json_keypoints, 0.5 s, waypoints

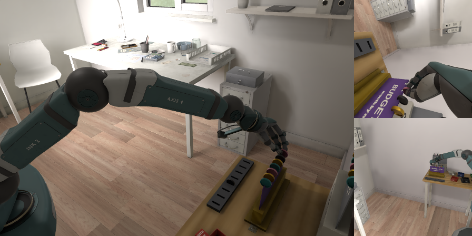R 778 -315 168, 21 -60 -77, 96 29 4, 1, tips 15 38 124, 21 54 125, 4 54 125. Base. Camera 193 -616 659, 48 70 -52, 80 -59 -5
{"arm": {"points": [752.1, -242.8, 260.1, 767.9, -318.1, 167.4, 787.6, -312.2, 168.2], "thumb": [15.1, 38.4, 124.0], "index": [20.7, 53.9, 125.1], "middle": [3.5, 53.9, 125.3]}, "base": [0.0, 0.0, 0.000]}

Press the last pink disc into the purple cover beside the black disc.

{"arm": {"points": [753.2, -243.9, 246.5, 769.0, -319.4, 154.0, 788.1, -313.7, 154.7], "thumb": [17.0, 53.3, 118.8], "index": [20.4, 45.2, 121.3], "middle": [4.0, 48.4, 122.9]}}
